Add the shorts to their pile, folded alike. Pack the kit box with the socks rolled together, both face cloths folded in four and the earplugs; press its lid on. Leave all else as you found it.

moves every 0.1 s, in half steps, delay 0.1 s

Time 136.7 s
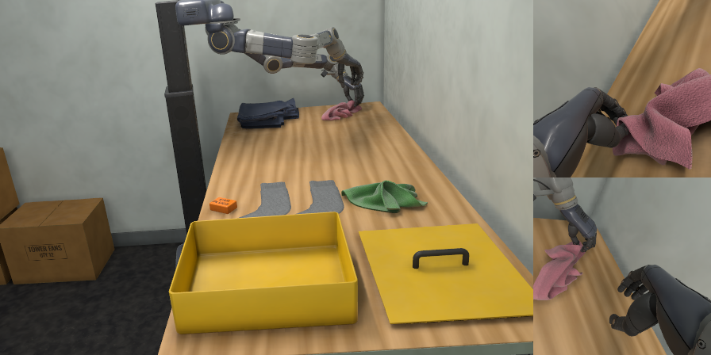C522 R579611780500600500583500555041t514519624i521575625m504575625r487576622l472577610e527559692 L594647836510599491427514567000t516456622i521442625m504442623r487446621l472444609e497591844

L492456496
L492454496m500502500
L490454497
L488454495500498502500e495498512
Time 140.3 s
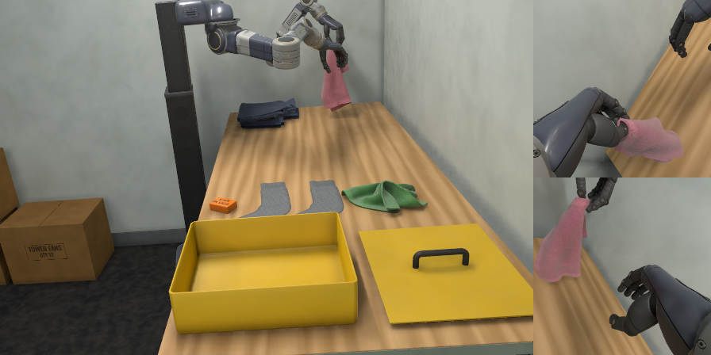C522 R561588760522596514581474552041t514519624i521575625m504575625r487576622l472577610e509557663 L569574819503600498413503550000t516456622i522442625m504443624r487446621l472445609e500583851

R464462466507500490500 L483448489500496502500
R466462468505502490500 L483450491502494502500e515458511
R468464470505502490500 L483454491502494504500e511454519
R472466472506500492500 L484456493e507454522
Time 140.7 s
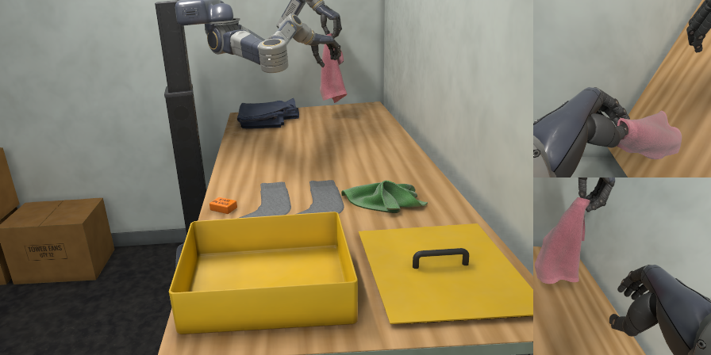C522 R554579753531593519579464550041t514519624i521575625m504575625r487576622l472577610e499557654 L565563816502600499411502546000t516456622i522442625m504443624r487446621l472445609e504575851

R475470475506500492500 L486462495500496502500e503458522
R483482485 L490478497
L496492500
hold
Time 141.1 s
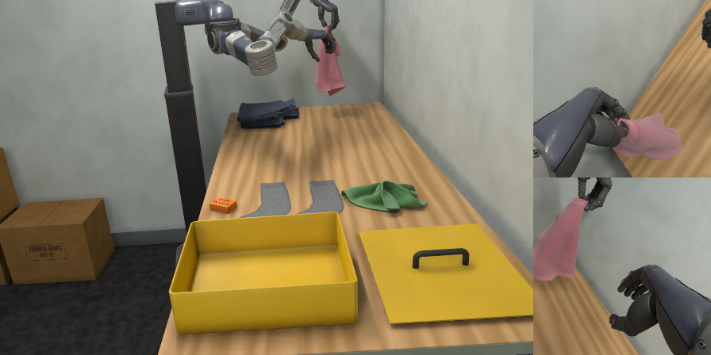C522 R549573747536590522577457548041t514519624i521575625m504575625r487576622l472577610e490557649 L563555815500600500410500543000t516456622i522442625m504443624r487446621l472445609e505566855

hold
hold
hold
R494498500 L494498500
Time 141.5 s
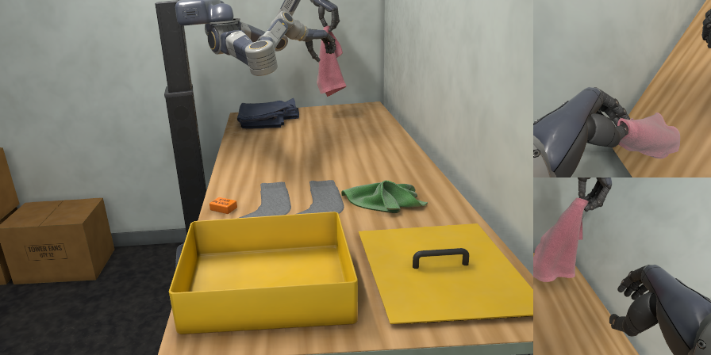C522 R549573748536591522577458548041t514519624i521575625m504575625r487576622l472577610e490557649 L563555815500600500410500544000t516456622i522442625m504443624r487446621l472445609e505566855

R496496502
hold
hold
R496500500
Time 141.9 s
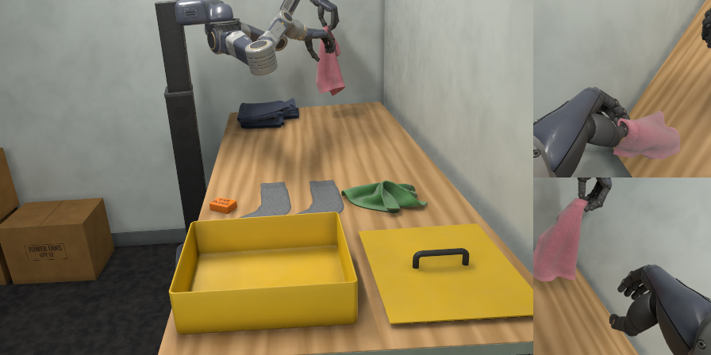C522 R549573748536591522577458548041t514519624i521575625m504575625r487576622l472577610e490557649 L563555815500600500410500544000t516456622i522442625m504443624r487446621l472445609e505566855

R496500500
B499499500
B496494498
B490485496
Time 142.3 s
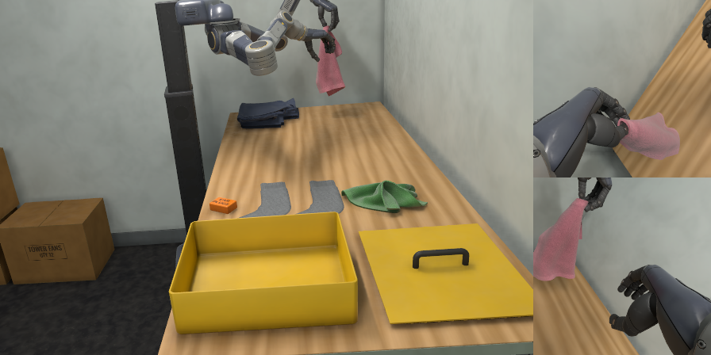C522 R549573748536591522577458548041t514519624i521575625m504575625r487576622l472577610e490557649 L563555815500600500410500544000t516456622i522442625m504443624r487446621l472445609e505566855

B483476493
B477469491
B472462488
B467456487
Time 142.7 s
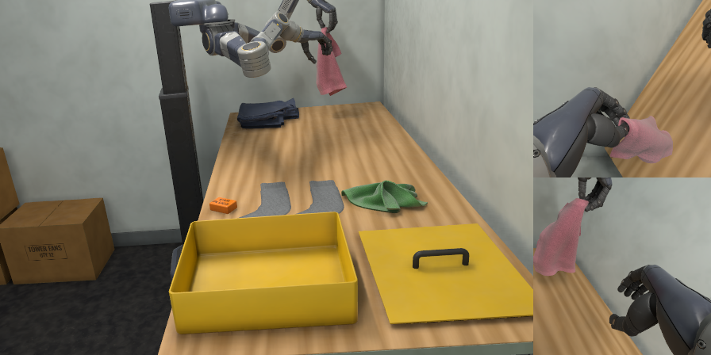C522 R543573736536591521578458547041t514519624i521575625m504575625r487576622l472577610e482557637 L559556803500600499411500545000t516456622i522442625m504443624r487446621l472445609e501566843

B464452486
B462449485
B461448484
B461447484
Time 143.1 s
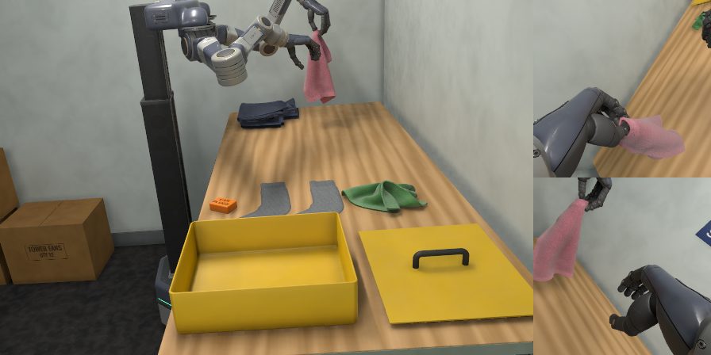C522 R529573708537591520580458543041t514519624i521575625m504575625r487576622l472577610e464557613 L547555774500600500413500549000t516456622i522442625m504443624r487446621l472445609e492566817

B462448484
B463451485
B466455486
B470459488
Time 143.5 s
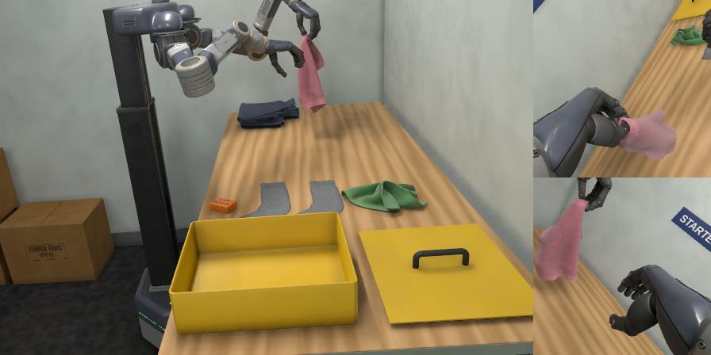C522 R512573677538591518582458539041t514519624i521575625m504575625r487576622l472577610e443557586 L534555742500600500415500553000t516456622i522442625m504443624r487446621l472445609e480566789

B475465490
B480473492
B486481494
B492489497
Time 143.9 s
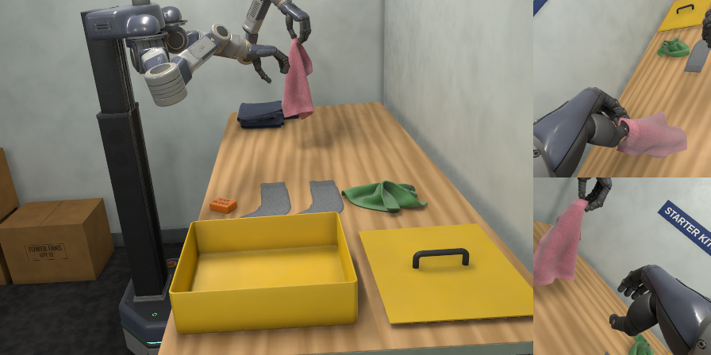C522 R500573657539590517583457536041t514519624i521575625m504575625r487576622l472577610e429557569 L523555722500600500417500556000t516456622i522442625m504443624r487446621l472445609e472566771

hold
hold
hold
hold
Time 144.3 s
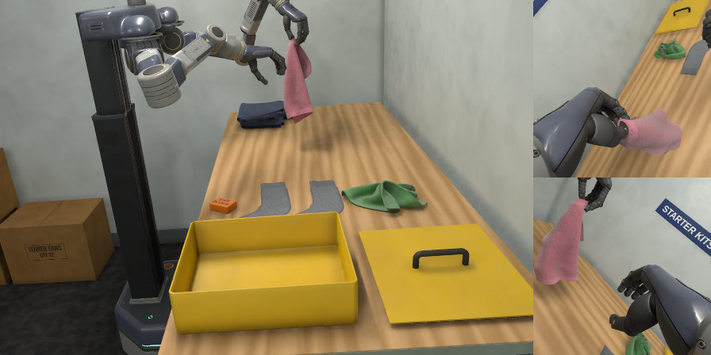C522 R498573655539591517583458536041t514519624i521575625m504575625r487576622l472577610e426557566 L522555719500600500417500556000t516456622i522442625m504443624r487446621l472445609e470566768

hold
hold
hold
hold
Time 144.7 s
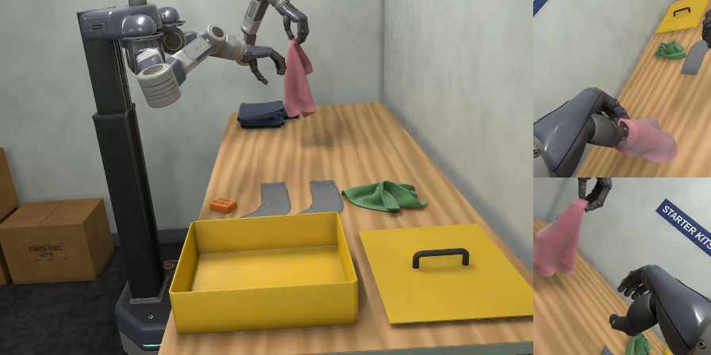C522 R498573654539591517583458536041t514519624i521575625m504575625r487576622l472577610e426557566 L522555719500600500417500556000t516456622i522442625m504443624r487446621l472445609e470566767

hold
hold
hold
hold
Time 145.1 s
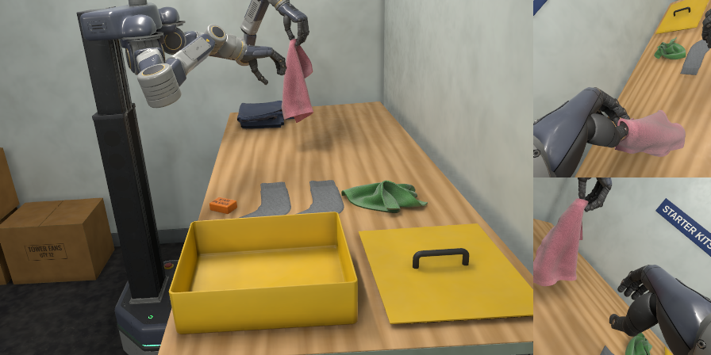C522 R498573655539591517583458536041t514519624i521575625m504575625r487576622l472577610e426557566 L522555719500600500417500556000t516456622i522442625m504443624r487446621l472445609e470566767

hold
hold
hold
hold
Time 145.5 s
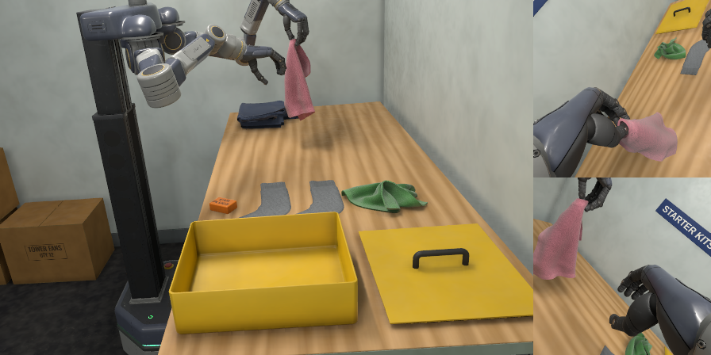C522 R498573655539591517583458536041t514519624i521575625m504575625r487576622l472577610e426557566 L522555719500600500417500556000t516456622i522442625m504443624r487446621l472445609e470566767

hold
hold
hold
hold
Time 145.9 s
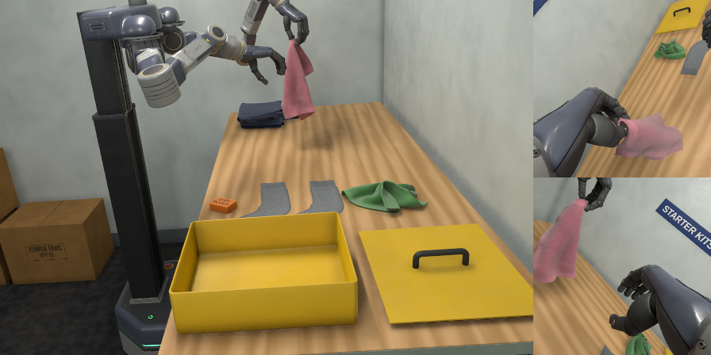C522 R498573655539591517583458536041t514519624i521575625m504575625r487576622l472577610e426557566 L522555719500600500417500556000t516456622i522442625m504443624r487446621l472445609e470566767

hold
hold
hold
hold
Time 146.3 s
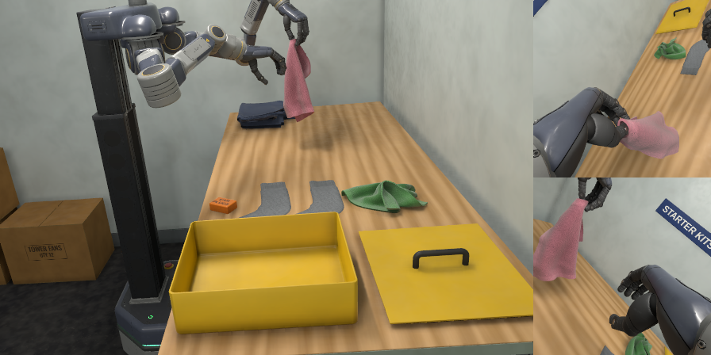C522 R498573655539591517583458536041t514519624i521575625m504575625r487576622l472577610e426557566 L522555719500600500417500556000t516456622i522442625m504443624r487446621l472445609e470566767

hold
hold
hold
hold
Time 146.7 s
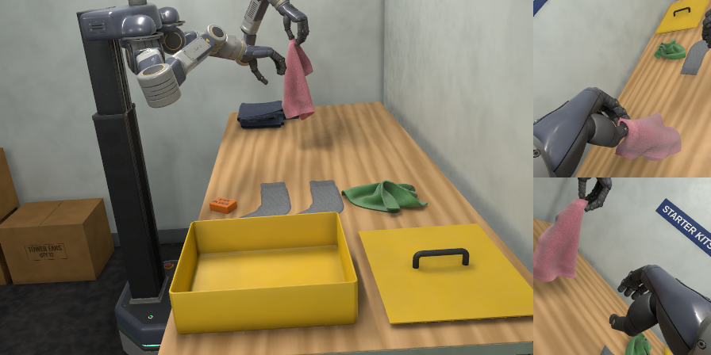C522 R498573655539591517583458536041t514519624i521575625m504575625r487576622l472577610e426557566 L522555719500600500417500556000t516456622i522442625m504443624r487446621l472445609e470566767

hold
hold
hold
hold
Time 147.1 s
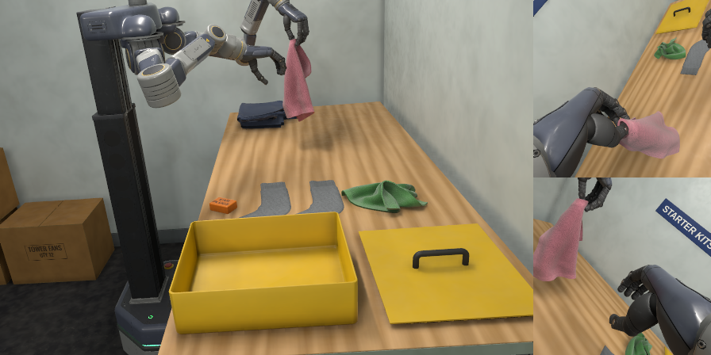C522 R498573655539591517583458536041t514519624i521575625m504575625r487576622l472577610e426557566 L522555719500600500417500556000t516456622i522442625m504443624r487446621l472445609e470566767

hold
hold
hold
hold
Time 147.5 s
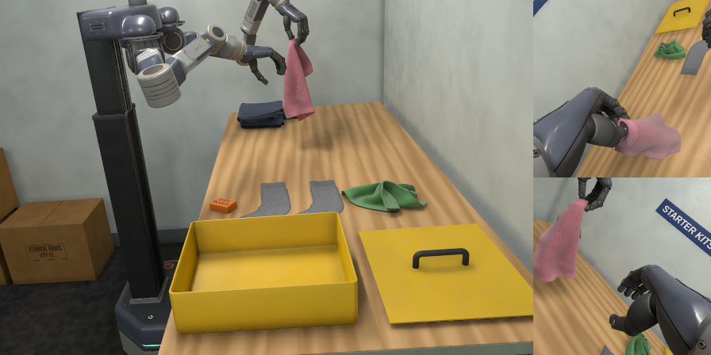C522 R498573655539591517583458536041t514519624i521575625m504575625r487576622l472577610e426557566 L522555719500600500417500556000t516456622i522442625m504443624r487446621l472445609e470566767

hold
hold
hold
hold
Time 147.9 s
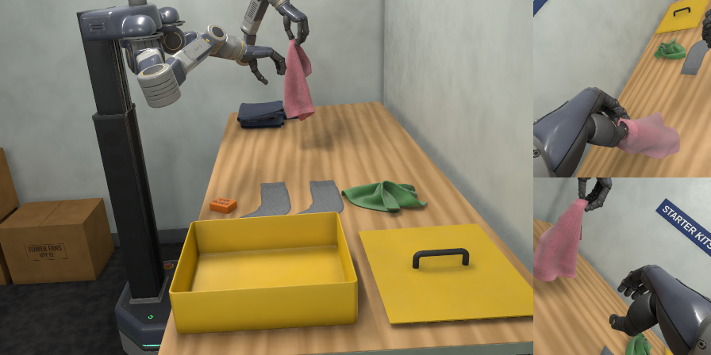C522 R498573655539591517583458536041t514519624i521575625m504575625r487576622l472577610e426557566 L522555719500600500417500556000t516456622i522442625m504443624r487446621l472445609e470566767

hold
hold
hold
hold
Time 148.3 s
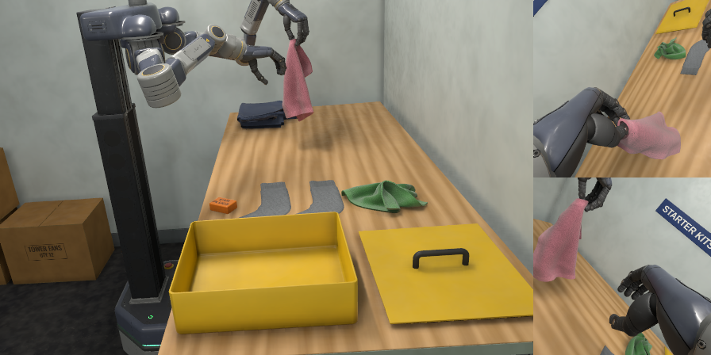C522 R498573655539591517583458536041t514519624i521575625m504575625r487576622l472577610e426557566 L522555719500600500417500556000t516456622i522442625m504443624r487446621l472445609e470566767

hold
hold
hold
hold
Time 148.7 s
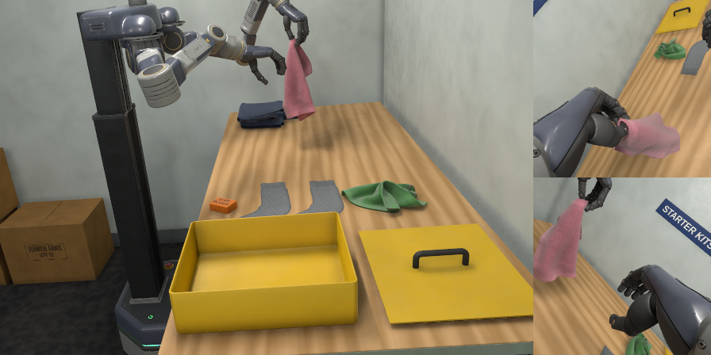C522 R498573655539591517583458536041t514519624i521575625m504575625r487576622l472577610e426557566 L522555719500600500417500556000t516456622i522442625m504443624r487446621l472445609e470566767

hold
hold
R494500494 L471498490500508498500e495498514
R489502487498500502500 L445498477500518498500e490492531
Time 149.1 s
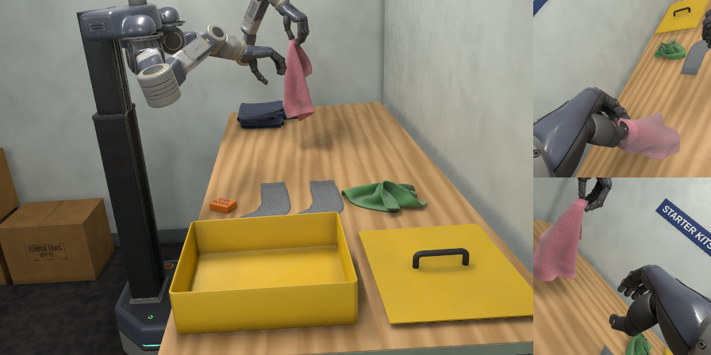C522 R498573655539591517583458536041t514519624i521575625m504575625r487576622l472577610e426557566 L522555719500600500417500556000t516456622i522442625m504443624r487446621l472445609e470566767

R485502485 L434500474500522498500e488488535
R485502485498500502500 L436502476502522498500e486486537
R487504485500500504500 L441502477500524500500e486482537
R489504485 L445504477500524500500e486480535
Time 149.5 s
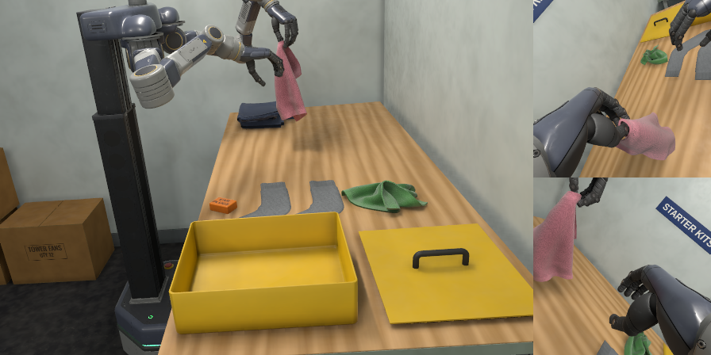C522 R496574651537591516584459536041t514519624i521575625m504575625r487576622l472577610e421557564 L510556714502600501427501568000t516456622i522442625m504444623r487446621l472445609e467564775

R489504487498500502500 L449506479500524500500e488484529
R487504487496500504500 L449506479500524500500e489488523
R485504485 L451506481500524498500e491492517
R485504485498500502500 L453508483500526498500e494500508
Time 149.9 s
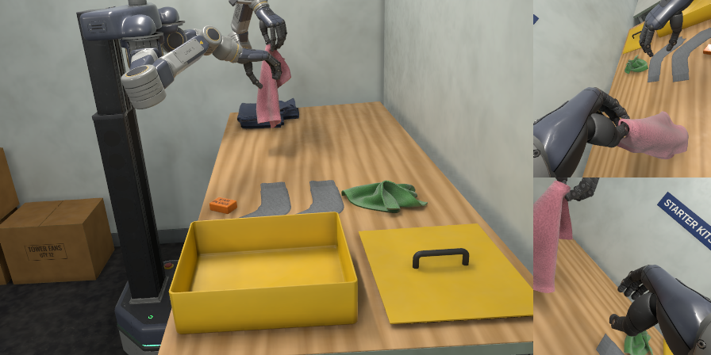C522 R494575648535592515585462537041t514519624i521575625m504575625r487576622l472577610e416556563 L498557708502600501441501580000t516456622i522442625m504444623r487446621l472445609e465560781

R487504487498500504500 L455510483500526498500e498510500
R489504487 L459510484500526498500
R489506487500500504500 L463512486500528498500
R487506489498498504500 L465514488500528500500
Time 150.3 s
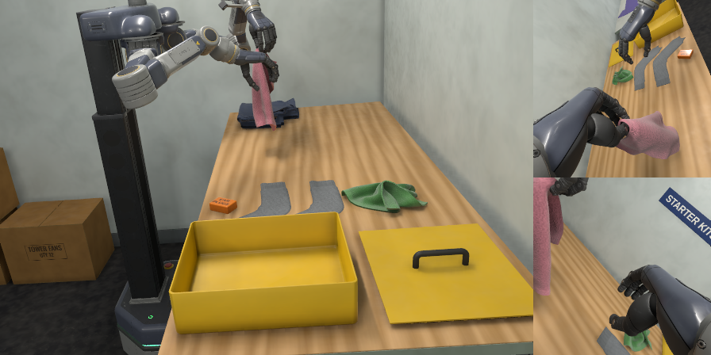C522 R491576644533593514586464537041t514519624i521575625m504575625r487576622l472577610e411556562 L489559704505600501457501590000t517456622i522442625m504444623r487446621l472445609e464562782

R487506489 L469514488502528500500
R487506489498500504500 L471514490502528498500
R487506489 L475516491500528498500
R489506489498500504500 L480518493500528498500
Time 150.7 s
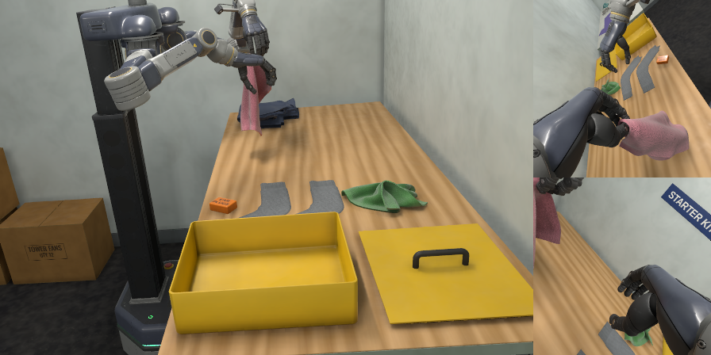C522 R489578642530594513586467538041t514519624i521575625m504575625r487576622l472577610e406556562 L482563701506600501478501598000t517455622i522442625m504444623r487446621l472445609e464566780

R489506491498500504500 L484520497500528498500
R489506491498500504500 L486520497500530498500
R490508493498500504500 L490522499502530498500
R490508493498500504500 L492522500502528498500
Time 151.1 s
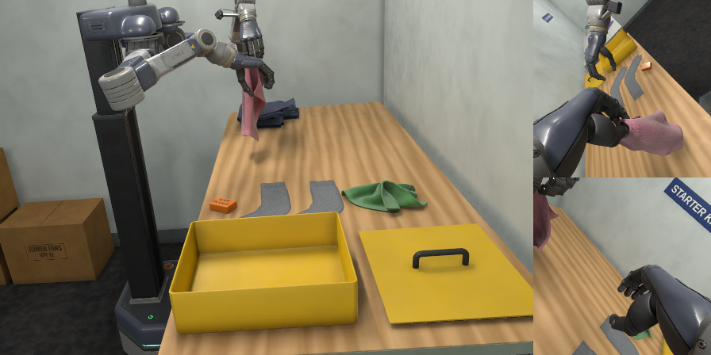C522 R487580639527595512587470539041t514519624i521575625m504575625r487576622l472577610e403556562 L479567700508600499500501600000t517455622i522442625m504444623r487446621l472445609e464571778

R490508493 L498528502500520498500e490518503
R490508493498500502500 L506534506500512496500
R492508494496500504500 L517544511500506494500
R492508496 L523552515500504494500
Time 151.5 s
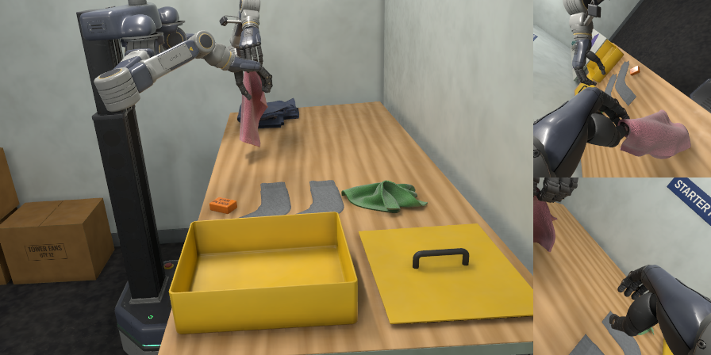C522 R485582637525596511588473539041t514519624i521575625m504575625r487576622l472577610e400556562 L479574700510600499516500599000t517455622i522442625m504444623r487446621l472445609e462575778

R494508496498500504500 L527554518498502494500
R494508494498500504500 L529552518498502494500
R494508496498500504500 L529548516500502494500
R494508496498500504500 L529544516
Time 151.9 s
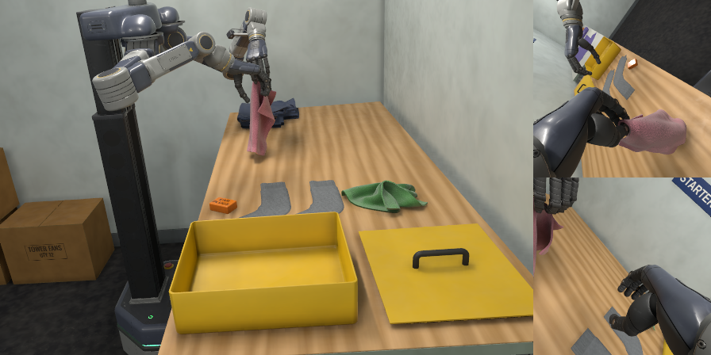C522 R484584636522597509589476539041t514519624i521575625m504575625r487576622l472577610e399556562 L486586703514599497518500598000t517455622i522442625m504444623r487446621l472445609e456583780

R494508498498498504500 L531540518500500494500
R494508498498500504500e502490498 L533540520498500494500e482516509
R496508500498500504500 L533540520498500494500
R496508500498500504500 L535538520500500494500
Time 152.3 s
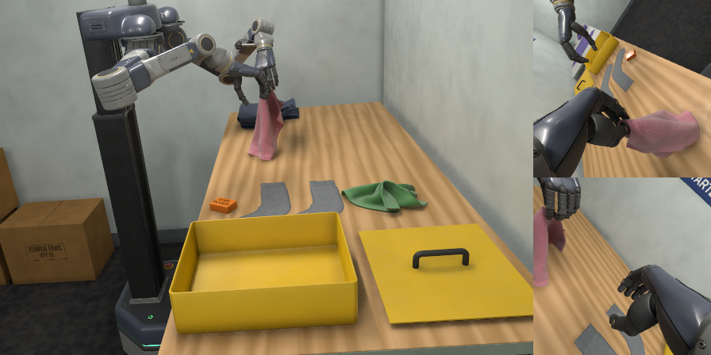C522 R483586635519598508589480540041t514519624i521575625m504575625r487576622l472577610e398555562 L493595707517598497519500598000t517455622i522442625m504444623r487446621l472445609e451588781

R498510500498500504500 L535538518500500494500
R498510500 L535538518500500494500
R498510502498500502500 L537536520498500494500
R498508504 L537536520498500494500
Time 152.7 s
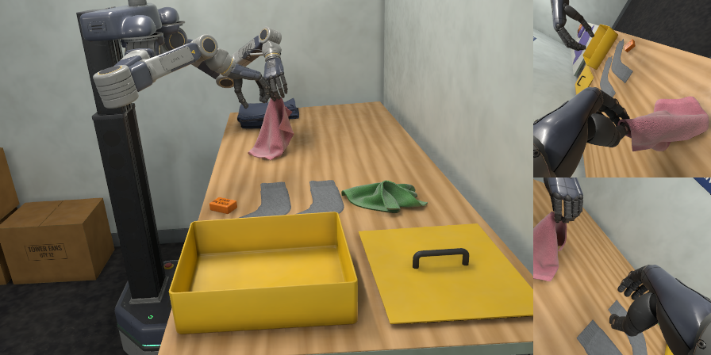C522 R483588635516598507590483540041t514519624i521575625m504575625r487576622l472577610e399555562 L502604711521598496519500598000t517455622i522442625m504444623r487446621l472445609e449591781

R498508504498500502500 L535536520500500494500e491514490
R498510506 L535536520500500494500
R498510506500500502500 L533538518500500494500
R498510506 L533538516500500494500
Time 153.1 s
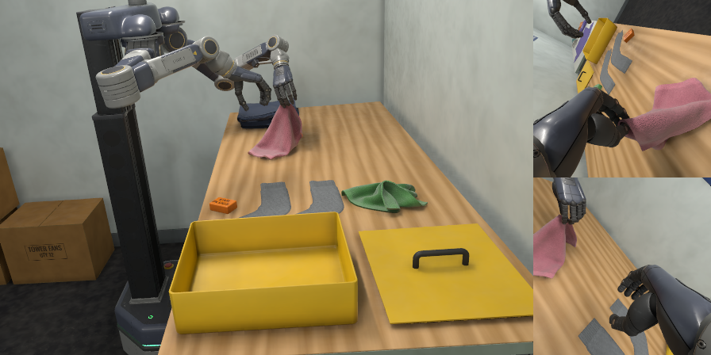C522 R483591635514599506590485540041t514519624i521575625m504575625r487576622l472577610e401555562 L510612716525597495519500598000t517455622i522442625m504444623r487446621l472445609e447594779

R500510506498500502500 L531538516500500494500
R498510508 L531538516498500494500
R499510510 L531538516498500494500
R499510512500500502500 L531538516500500494500
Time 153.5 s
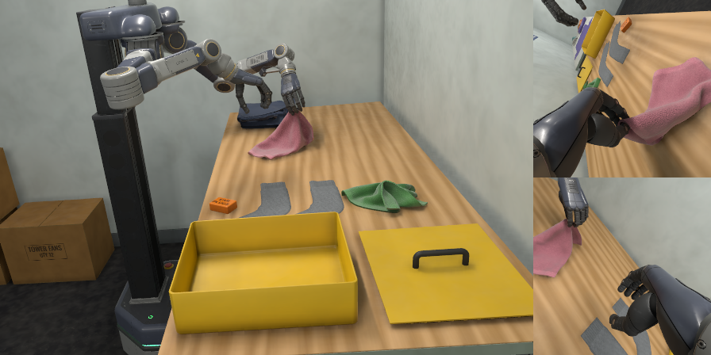C522 R483593636513599506590486541041t514519624i521575625m504575625r487576622l472577610e403556562 L518621719529596494519500598000t517455622i522442625m504444623r487446621l472445609e447595778

R501510512 L531536516500500494500
R501510510 L529536514500500494500
R501510510498500502500 L529534514498500494500
R501510512 L529532516
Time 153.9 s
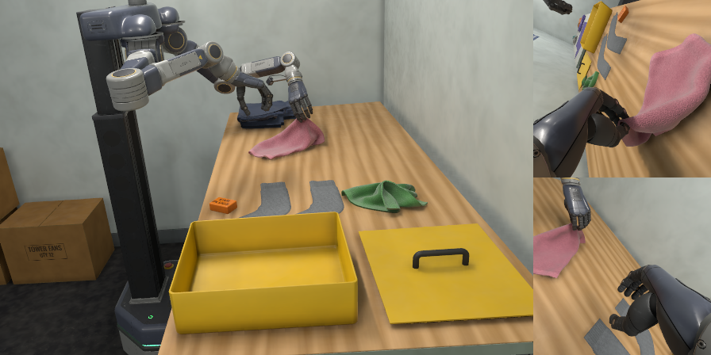C522 R483596639511599506591487541041t514519624i521575625m504575625r487576622l472577610e407557562 L526630722533594494519500598000t517455622i522442625m504444623r487446621l472445609e447596776

R501510512 L531528516500500496500
R501510512 L531526516500500494500
R501510514500500502500 L531522516500498494500
R501510514 L531520516500500494500
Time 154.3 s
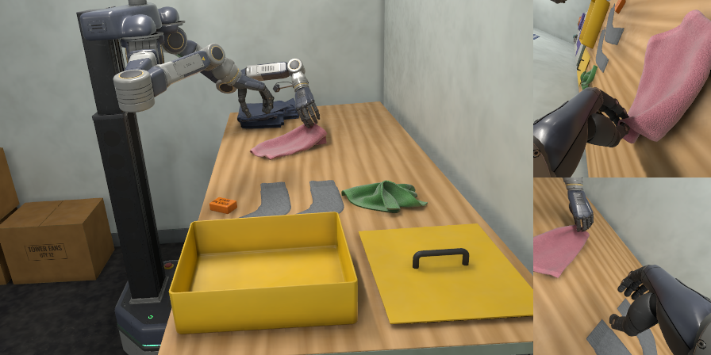C522 R484598641511599505591488541041t514519624i521575625m504575625r487576622l472577610e410559563 L533637726536593493519500598000t517455622i522442625m504444623r487446621l472445609e450595774

R501510514498500502500 L531518518
R501510514e524498503 L531516518500500496500
R501510512 L531514518500498494500
R501508512 L531514518
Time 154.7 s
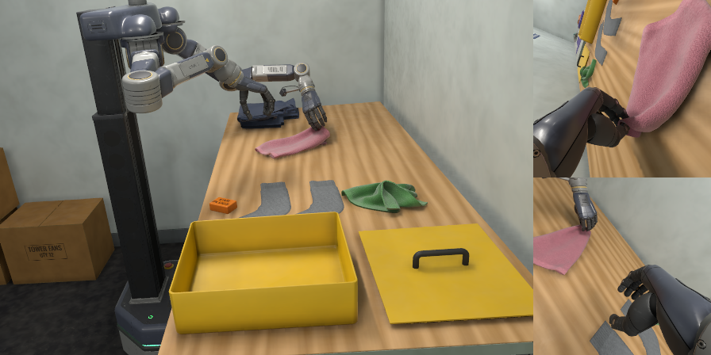C522 R484601644509600504591490541041t514519624i521575625m504575625r487576622l472577610e415559564 L540641730538592493519500598000t517455622i522442625m504444623r487446621l472445609e454592771

R501508514500500502500 L531512520498500496500
R501508514 L531508518
R500504508 L519504511500500496500
hold
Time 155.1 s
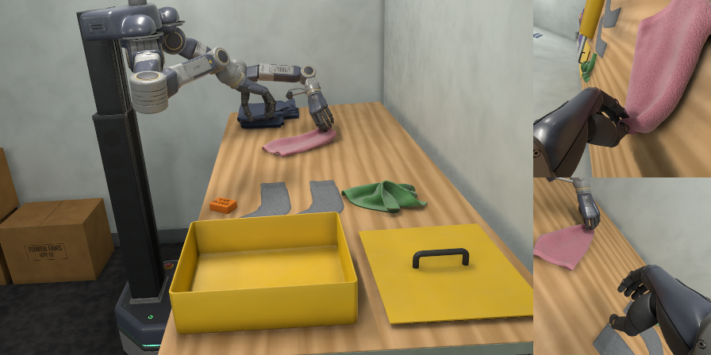C522 R485603647508600504591491541041t514519624i521575625m504575625r487576622l472577610e419561565 L548644734541591492519500598000t517455622i522442625m504444623r487446621l472445609e460587768

hold
R496498502
hold
hold
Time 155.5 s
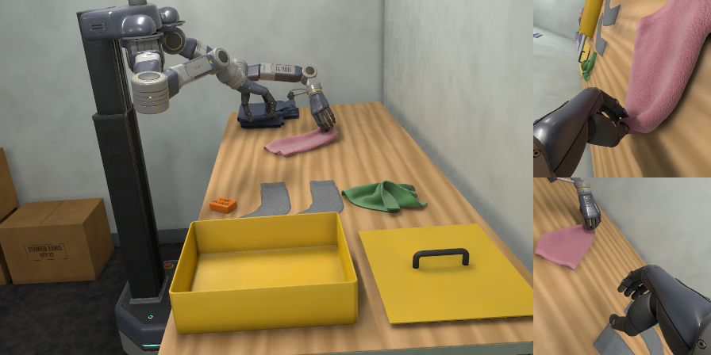C522 R485603647508600504591491541041t514519624i521575625m504575625r487576622l472577610e420561565 L549644734542590492519500598000t517455622i522442625m504444623r487446621l472445609e460587767

R502496496 L490488497500500502500
R503492488500498498500 L477472489e485508521
R503488482500496496500 L467462486500498504500e478512527
R501488482502496496500 L465458484e479510523
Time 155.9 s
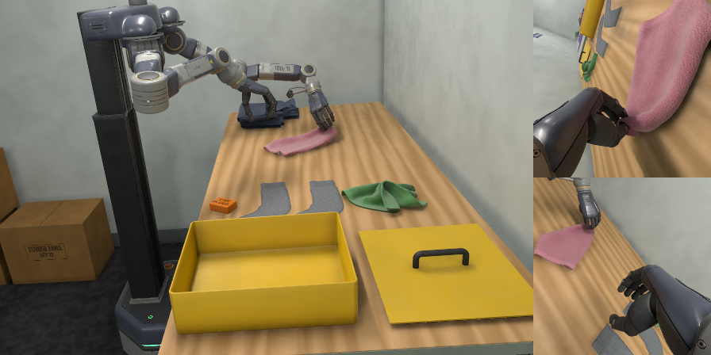C522 R486602646508600504591491541041t514519624i521575625m504575625r487576622l472577610e418560564 L547642733541591492519500598000t517455622i522442625m504444623r487446621l472445609e458588770

R503488480502496496500 L467456484500498504500
R507488478502496496500 L467456486
R507486480502496496500 L469452486500500504500
R505486480502496496500 L469450486502498504500
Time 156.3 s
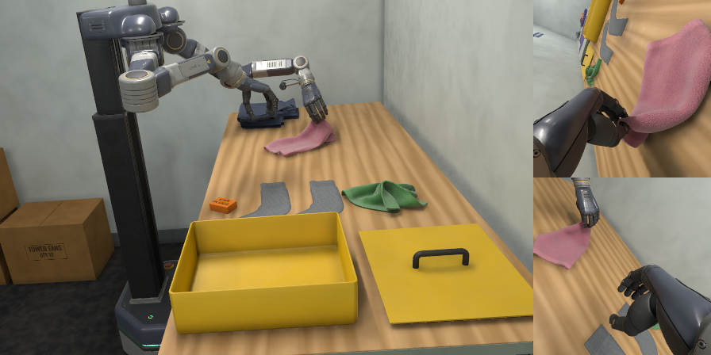C522 R487600642511599506589487544041t514519624i521575625m504575625r487576622l472577610e412559563 L540632729539592493517500599000t517455622i522442625m504444623r487446621l472445609e454591775

R505486480502496496500 L471446488502498504500
R505486480502496496500 L473444490500498506500
R505488482502496496500e482492497 L477442491
R505490484e488488497 L480440493500500504500
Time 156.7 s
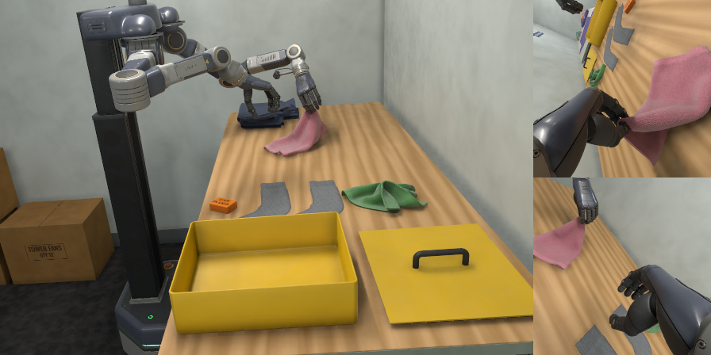C522 R489597637514599507587484547041t514519624i521575625m504575625r487576622l472577610e407558562 L534621727536593495516500599000t517455622i522442625m504444623r487446621l472445609e452590777

R501492488500498498500 L482438495500498506500
L482436497500496506500e515470511
L484432495500498506500e515466511
L484430497500498506500e518466507
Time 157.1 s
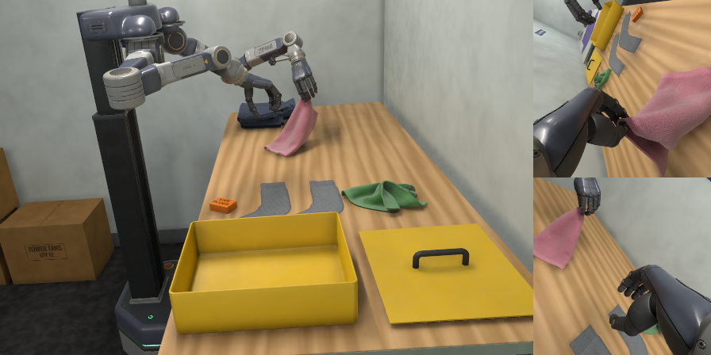C522 R490595634515598508586483548041t514519624i521575625m504575625r487576622l472577610e404556562 L530607725532594496514500599000t517455622i522442625m504444623r487446621l472445609e454585780

L486430497500496504500e518466505
L488432499500496504500
L490434499500498506500
L494440498500498506500
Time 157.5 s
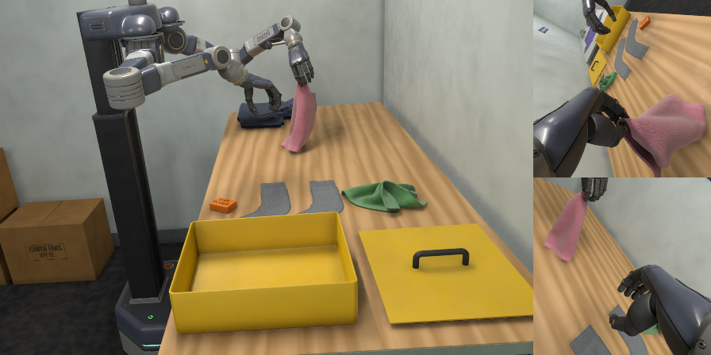C522 R490595634515598508586483548041t514519624i521575625m504575625r487576622l472577610e404556562 L527592724529596497512500599000t517455622i522442625m504444623r487446621l472445609e458578781

L500446502500498504500
L506450506500498502500
L515456509
L525458515
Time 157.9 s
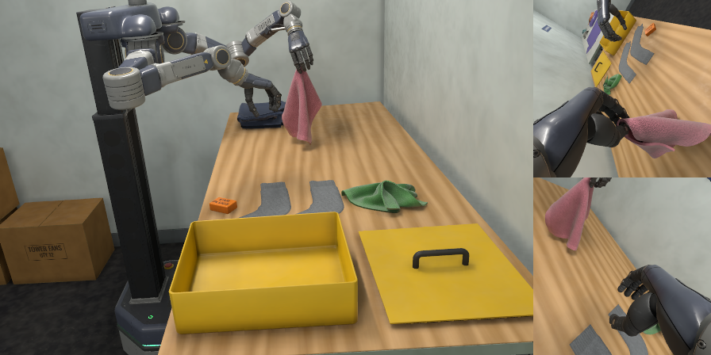C522 R490595634515598508586483548041t514519624i521575625m504575625r487576622l472577610e404556562 L527580725526597497510500599000t517455622i522442625m504444623r487446621l472445609e462570780

L535462518
L539466520
L543468522
L543470524
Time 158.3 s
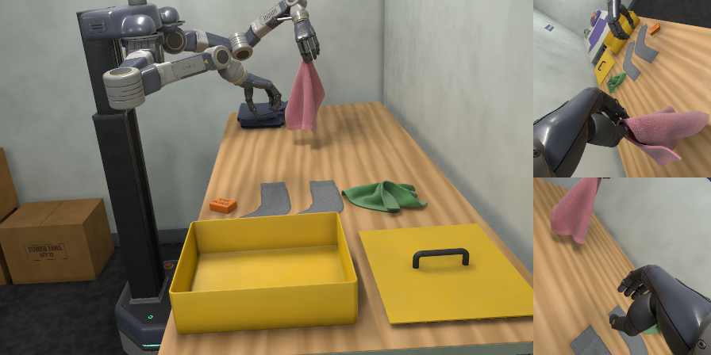C522 R490595634515598508586483548041t514519624i521575625m504575625r487576622l472577610e404556562 L534572728526597497510500599000t517455622i522442625m504444623r487446621l472445609e467561778

L527480516
L508492508
hold
hold
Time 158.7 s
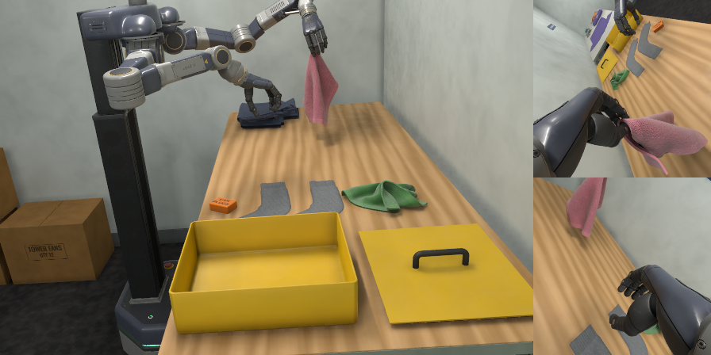C522 R490596634515598508586483548041t514519624i521575625m504575625r487576622l472577610e404556562 L541568731526597497510500599000t517455622i522442625m504444623r487446621l472445609e470554774

L494510498500500502500
L490528497500500504500e496514504
L488538495500500506500e496518504
L486540495500500508500
